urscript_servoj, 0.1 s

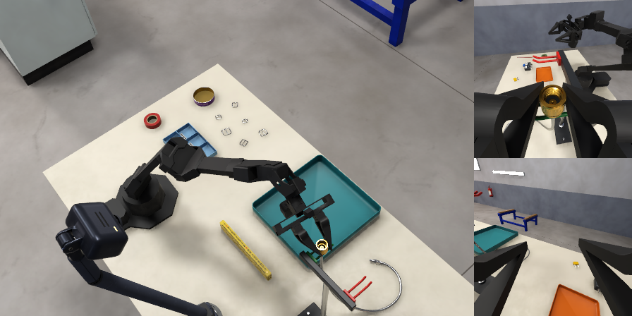R joints -85 -50 142 78 108 75, 253 -499 1169, 90 39 -19, 42 -89 16, 66. L joints 61 34 32 35 58 139, 286 -147 1222, -6 -90 -43, -99 11 -8, 24. Camera -95 -537 2342, 27 52 -81, 82 -57 -10
servoj([-1.4847, -0.8720, 2.4740, 1.3622, 1.8786, 1.3143]) # right
rq_move(0) # right
servoj([1.0680, 0.6010, 0.5665, 0.6138, 1.0132, 2.4250]) # left
rq_move(162) # left

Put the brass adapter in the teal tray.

servoj([1.0469, 0.6030, 0.5531, 0.6651, 0.9791, 2.3866]) # left
rq_move(201) # left
